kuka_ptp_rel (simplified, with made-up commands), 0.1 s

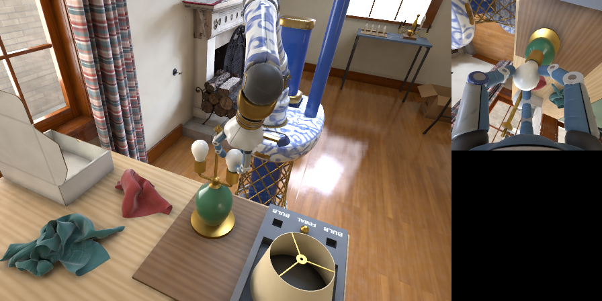R joints 11 35 31 82 -25 89 42, 502 24 287, -28 -25 -93, 92 -33 -19, 44, tips 0 -30 147, 26 15 146, -26 15 146. Torso joints 552. Base. Camera 1039 202 704, -76 -29 -58, -40 91 7

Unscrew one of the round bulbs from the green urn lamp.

PTP_REL {A1 0.66, A2 -2.25, A3 1.82, A4 4.11, A5 -3.23, A6 -3.55, A7 -8.57}
GRIP(27.3)
SET_thumb({thumb_x 0.0, thumb_y 2.9, thumb_z -1.9})
SET_index({index_x -4.3, index_y -3.0, index_z -1.9})
SET_middle({middle_x 5.0, middle_y -3.2, middle_z -1.9})
